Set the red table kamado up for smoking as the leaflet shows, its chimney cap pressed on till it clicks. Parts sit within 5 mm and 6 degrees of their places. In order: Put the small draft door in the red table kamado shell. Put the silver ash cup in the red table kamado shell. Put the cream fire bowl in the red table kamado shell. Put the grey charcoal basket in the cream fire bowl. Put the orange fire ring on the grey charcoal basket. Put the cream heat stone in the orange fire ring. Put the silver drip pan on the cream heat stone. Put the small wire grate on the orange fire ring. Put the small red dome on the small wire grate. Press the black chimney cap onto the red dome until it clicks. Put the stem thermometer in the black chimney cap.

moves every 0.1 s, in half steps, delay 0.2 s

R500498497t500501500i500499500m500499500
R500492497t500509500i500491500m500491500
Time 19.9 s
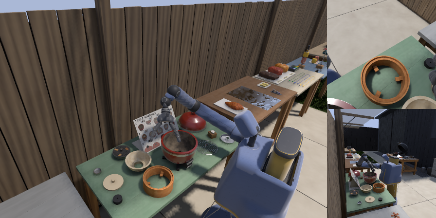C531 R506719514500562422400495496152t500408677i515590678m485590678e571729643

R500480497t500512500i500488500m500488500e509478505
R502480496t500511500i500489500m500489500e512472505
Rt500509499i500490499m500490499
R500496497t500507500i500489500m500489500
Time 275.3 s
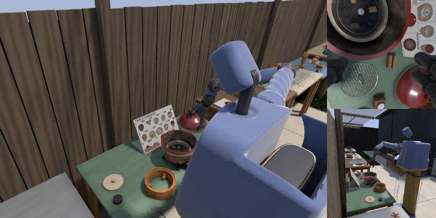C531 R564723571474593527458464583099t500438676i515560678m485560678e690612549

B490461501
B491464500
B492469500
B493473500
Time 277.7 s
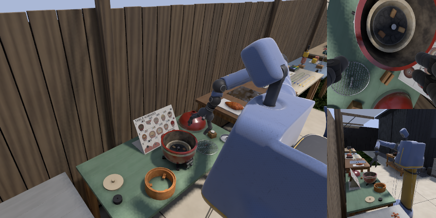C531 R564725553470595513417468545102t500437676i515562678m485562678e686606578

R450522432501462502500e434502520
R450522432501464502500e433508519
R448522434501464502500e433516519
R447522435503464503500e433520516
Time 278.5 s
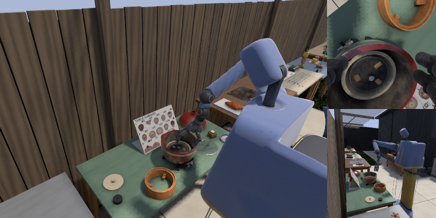C531 R541736524466594498406466492102t500437676i515562678m485562678e648607588

R447524432510466502500e403524502
R448520434511466504500e398518495
R450522432513466503500e398524493
R448520434513466503500e393524486
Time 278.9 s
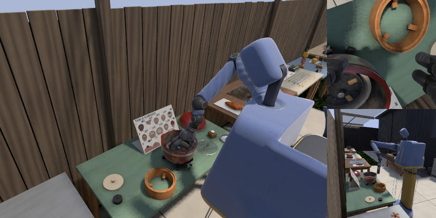C531 R528743508465594494414466462102t500437676i515562678m485562678e618612589

R451524434513468503500e401526483
R456526440511470504500e412528481
R466530455508476504500e439528485
R484534474e471534496
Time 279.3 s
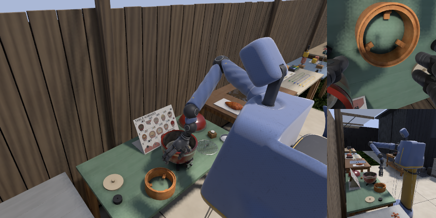C531 R518747496465593495425469441102t500437676i515562678m485562678e599615586

R494524489e497530503
R499512496500500500500e505518503
Re507504502
hold
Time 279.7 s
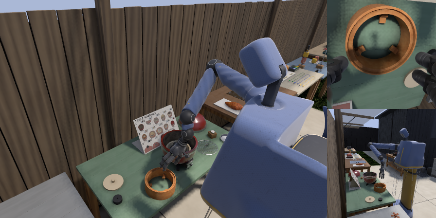C531 R515754491464593494430470435102t500437676i515562678m485562678e588621583

hold
hold
hold
R502498499
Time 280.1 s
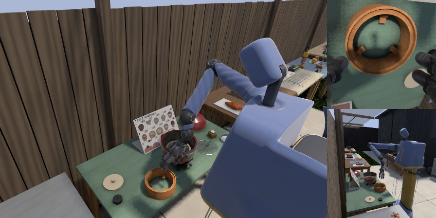C531 R515754491465593494430470435102t500437676i515562678m485562678e588621583

hold
hold
hold
R486514493498500494500
R470534488497502487500
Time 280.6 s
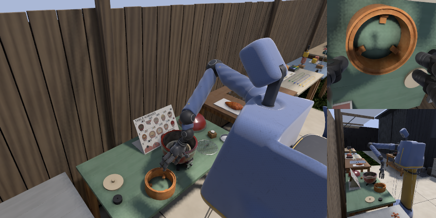C531 R515754492465593494430470435102t500437676i515562678m485562678e588621583

R452556485496504480500
R442570483494506477500
R445572483495504478500e422540465
R457570486496504483500e439544470
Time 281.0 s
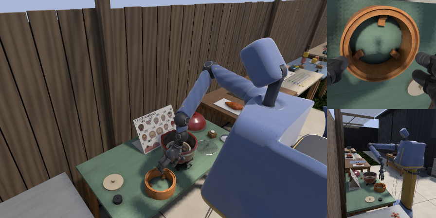C531 R509762490473596493427475436102t500437676i515562678m485562678e578625579

R472566492497502490500e464548478
R491564495e484548487
R497562497500500500500
R500564497
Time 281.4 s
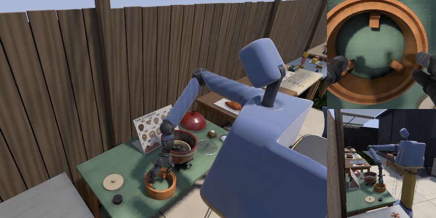C531 R499780487486598489422483439103t500437676i515562678m485562678e563637571

R500554497
R500540500t500496500i500504500m500504500
R503522500t500488500i500512500m500512500
R506506501t500482500i500518499m500516500e504502502
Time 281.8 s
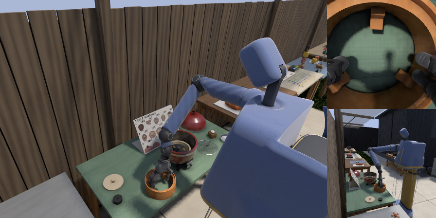C531 R499793487487598489422483439103t500436676i515562678m485562678e563647570

R507498502t500483501i500524499m500521500
R507498502t500484499i500524497m500521498
R507498502t500484498i500524496m500521497
R507498502t500481495i500527492m500521495
